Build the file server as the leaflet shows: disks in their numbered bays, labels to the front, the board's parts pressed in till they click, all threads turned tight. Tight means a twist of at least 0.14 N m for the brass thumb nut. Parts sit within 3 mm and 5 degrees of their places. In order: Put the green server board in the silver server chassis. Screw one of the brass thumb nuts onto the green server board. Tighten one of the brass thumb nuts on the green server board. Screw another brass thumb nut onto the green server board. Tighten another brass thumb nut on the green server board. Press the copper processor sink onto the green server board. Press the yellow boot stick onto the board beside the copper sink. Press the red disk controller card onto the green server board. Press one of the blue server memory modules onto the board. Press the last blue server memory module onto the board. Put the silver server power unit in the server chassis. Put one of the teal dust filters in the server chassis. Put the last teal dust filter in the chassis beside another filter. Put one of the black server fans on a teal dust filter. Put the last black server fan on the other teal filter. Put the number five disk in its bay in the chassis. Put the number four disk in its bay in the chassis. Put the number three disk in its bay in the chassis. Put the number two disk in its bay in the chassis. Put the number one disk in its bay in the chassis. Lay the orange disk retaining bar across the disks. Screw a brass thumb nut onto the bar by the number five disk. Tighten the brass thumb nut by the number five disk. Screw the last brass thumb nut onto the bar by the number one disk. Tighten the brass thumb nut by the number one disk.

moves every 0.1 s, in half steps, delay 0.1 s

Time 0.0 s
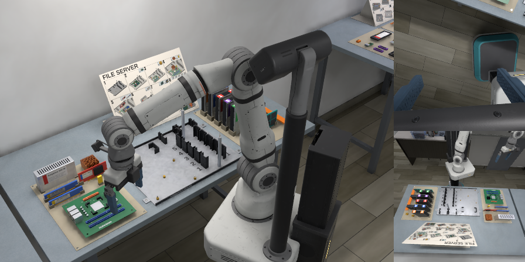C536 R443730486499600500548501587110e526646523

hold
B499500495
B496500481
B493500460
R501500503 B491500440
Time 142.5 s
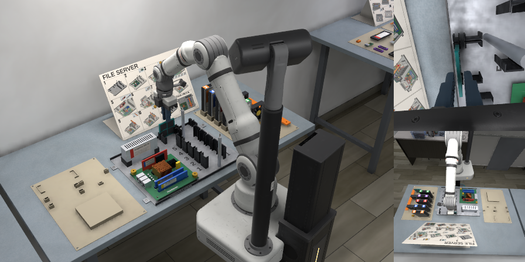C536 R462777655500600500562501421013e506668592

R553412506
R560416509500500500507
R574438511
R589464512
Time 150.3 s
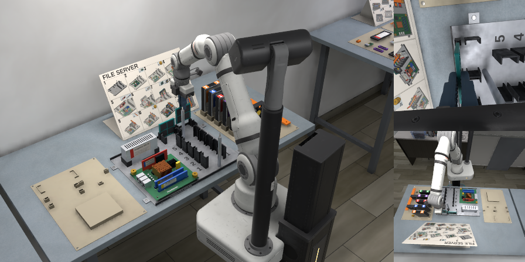C536 R479774669500600501562501421005e515668597

R500532500
R500538500
R501534498
R501520498
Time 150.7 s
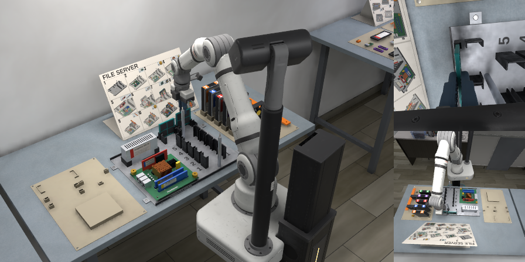C536 R479781669500600500562500421005e514670599

hold
hold
R500500500500500500508
hold
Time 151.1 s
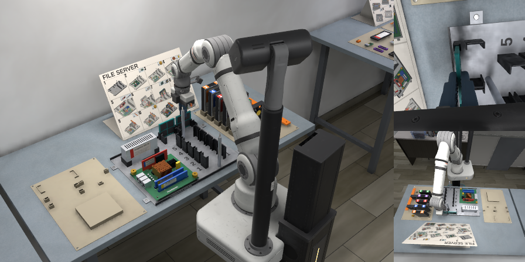C536 R479783669500600500562501421005e513671600

hold
hold
R500496500
R502478501
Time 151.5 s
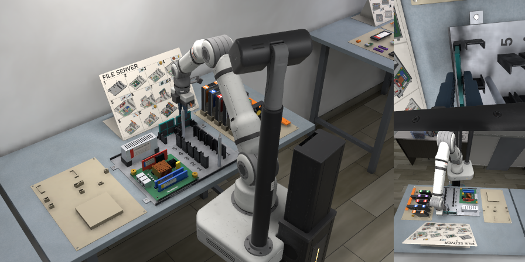C536 R479783669500600500562500421013e513671600

R508456502
R534444507
R561444511
R583448516
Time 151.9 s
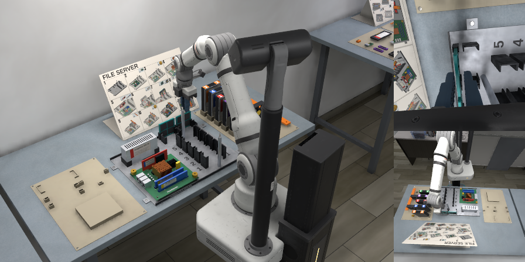C536 R484774670500600501562501421013e516668597

R591452519500500500525
R593456519
R594458520
R596468520
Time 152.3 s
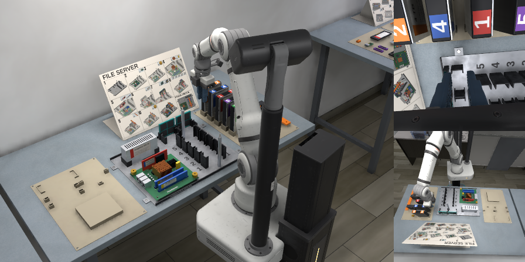C536 R503764674499600500562501421027e526663594

R600480522
R602492522
R602498522
R603500520
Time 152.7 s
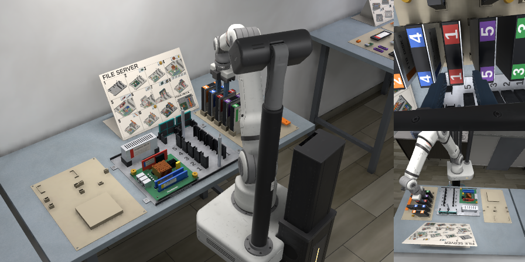C536 R525760678499600500562501421038e535661594

R603502520
R600508522
R594520520
R582542518
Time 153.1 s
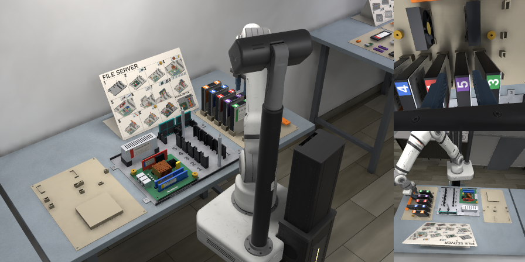C536 R547762682500600500562501421038e544663597

R569560514
R551558510
R537544508
R523526505
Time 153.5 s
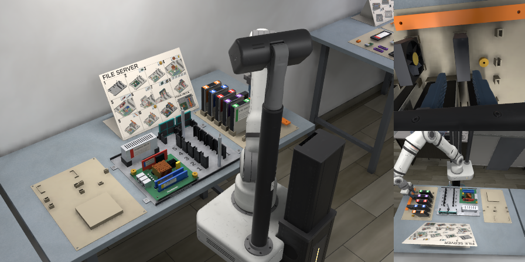C536 R561773685500600500562500421038e551668603

R513514504
hold
R501500498
hold
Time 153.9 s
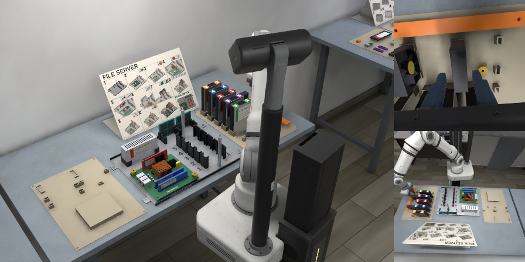C536 R563776685500600500562500421038e553670606

R500500500
R500502500
R500516500
R500530500
R500534500
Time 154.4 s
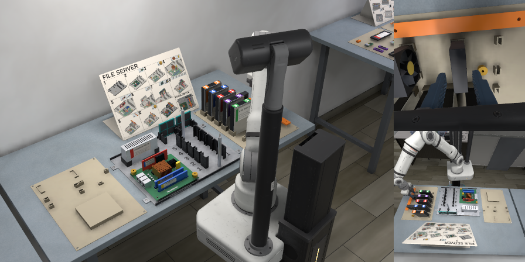C536 R564777685500600500562500421038e553670606

R500528500
R501518498
R500510500500500500483
R500504500
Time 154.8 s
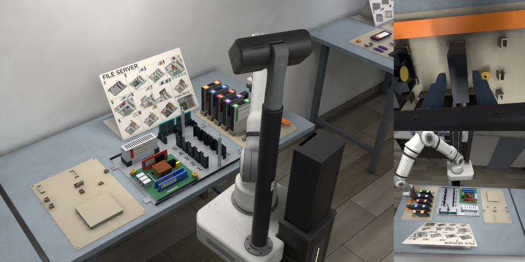C536 R564783685500600500562500421038e553673608

hold
hold
hold
R500500500
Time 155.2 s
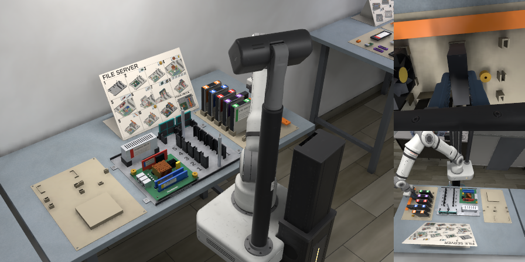C536 R564784685500600500562500421025e553673609

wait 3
R500478500
R500452500
R500424500
R501406498
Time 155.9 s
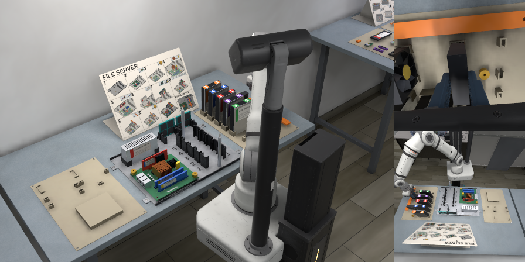C536 R564779685500600500562500421024e553671607

R500396500
R498394499
R492394498
R482402492
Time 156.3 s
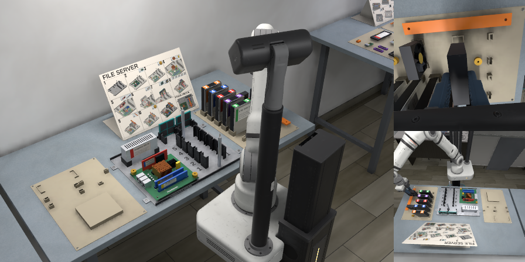C536 R563758685500600500562500421024e552664599

R450434480
R417470469
R401488462
R399492461
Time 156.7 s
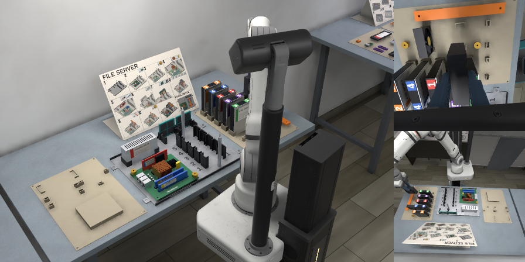C536 R553743681500600501562500421024e547659592

R401494460
R401494462
R401492462
R401492462
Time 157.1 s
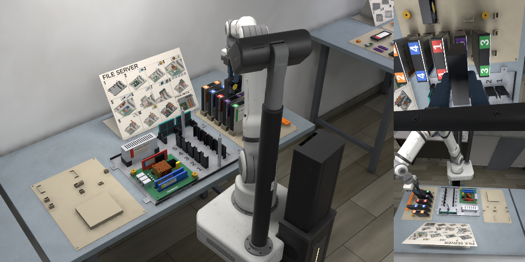C536 R531742673500600501562500421024e540655584

R401494462
R401494462
R401492462
R401492460
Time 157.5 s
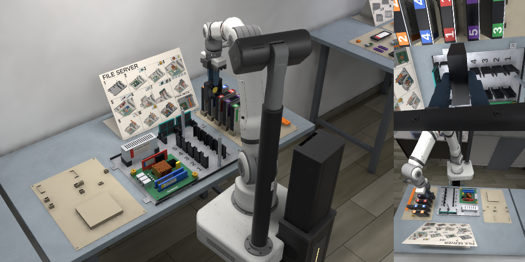C536 R510741665500600501562500421024e533653579

R399494461
R399496461
R401498462
R403500463
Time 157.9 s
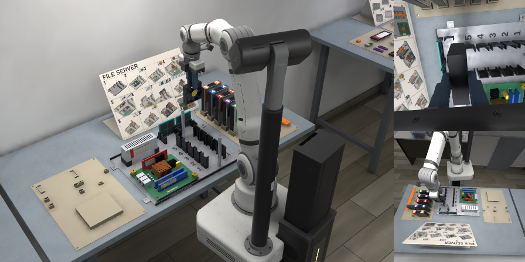C536 R488739657500600501562500421024e526653577

R410514465
R421536471
R453566483
R483590493
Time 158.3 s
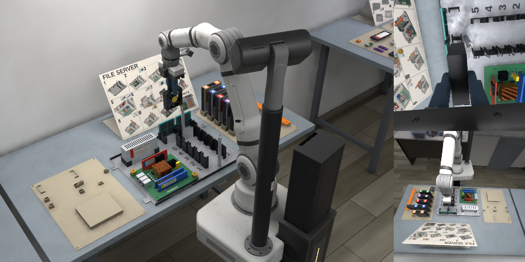C536 R468743650500600501562500421024e518655577

R501602498
R502598501
R502580501
R502560501
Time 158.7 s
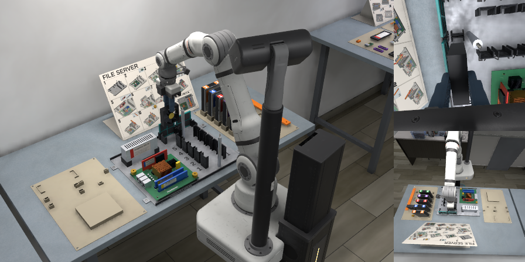C536 R466764649500600500562500421024e513659582

R503536499
R501520498
hold
hold
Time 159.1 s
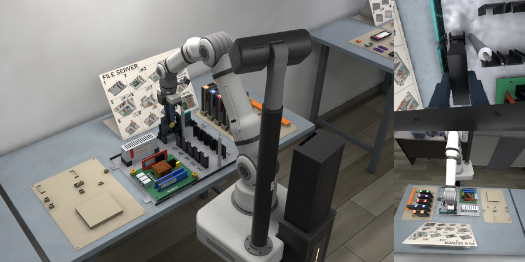C536 R466773649499600500562501421024e511662586

R500498500
hold
R500500500
R500508500
R500518500
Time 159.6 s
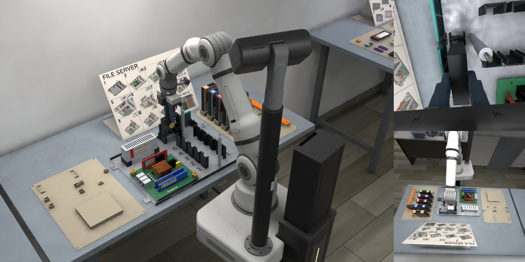C536 R466773649499600500562501421024e511662586

R500528500
R500534500
R500536500
R500534500
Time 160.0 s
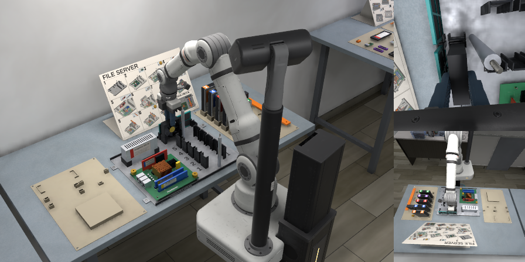C536 R466780649500600500562501421024e509664588

R501520498
hold
hold
hold
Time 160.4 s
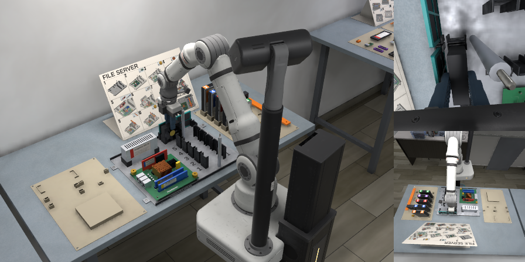C536 R466784649499600500562501421024e508666590

R500500500500500500510
R500500500500500500506
hold
hold
R500496500
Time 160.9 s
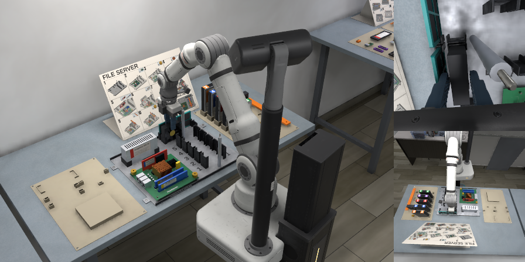C536 R466784649499600500562501421030e508666590

R500476500
R500452500
R502424501
R504404501
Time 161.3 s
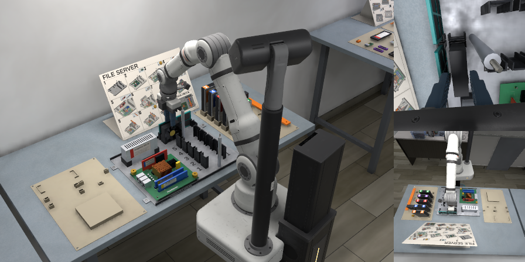C536 R466777649499600500562501421030e509664588

R510398507
R522408516
R549444537
R575482555500500500508
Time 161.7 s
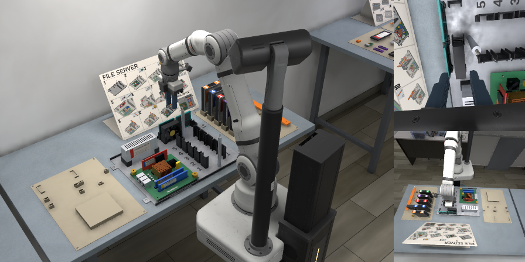C536 R470757652499600501562501421030e515658581

R588502566
R590506567
R589506564
R589508564
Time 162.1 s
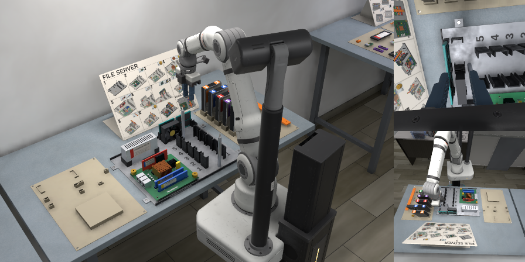C536 R488756665499600500562501421030e522659586

R588508566
R588508566
R588506566
R589506564
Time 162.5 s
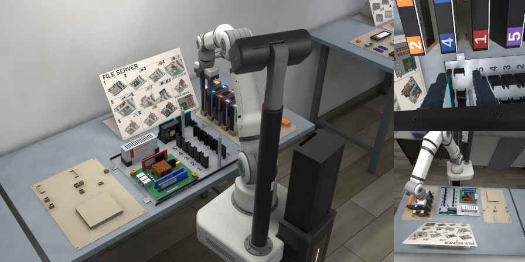C536 R508758679499600500562501421038e528662595

R588506566
R586508565
R587516563
R585524563
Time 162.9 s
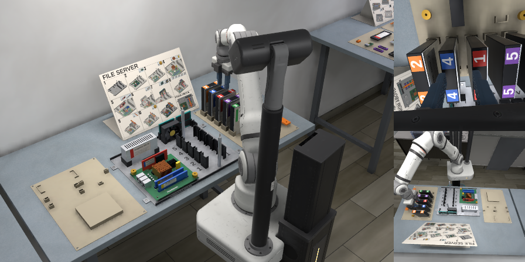C536 R527760693499600500562501421038e536669604

R577542556
R564558548
R547558536
R534548526
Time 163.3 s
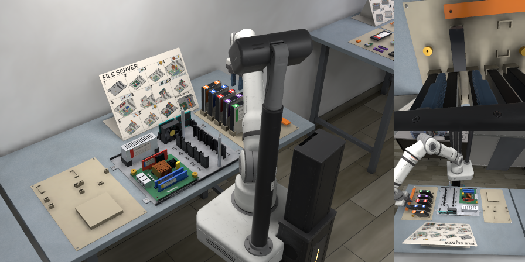C536 R543770704500600500562500421038e543679615

R520530515
R510516507
R503506503
hold
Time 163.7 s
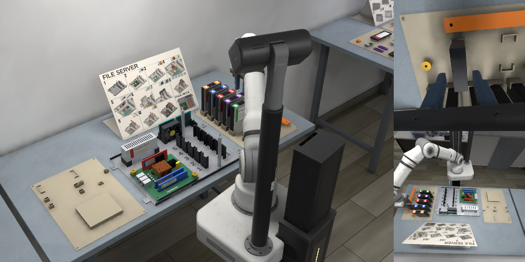C536 R547776707500600500562500421038e545685619

hold
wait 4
R499500497
hold
hold
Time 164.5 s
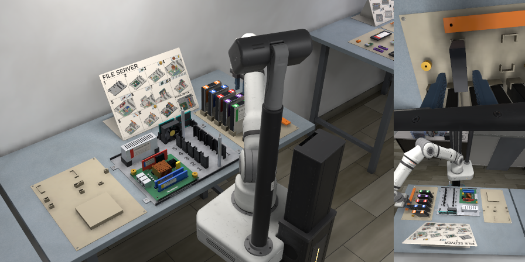C536 R546776707500600501562501421038e545685619

hold
R500516500
R500530500
R502534501
R502528501
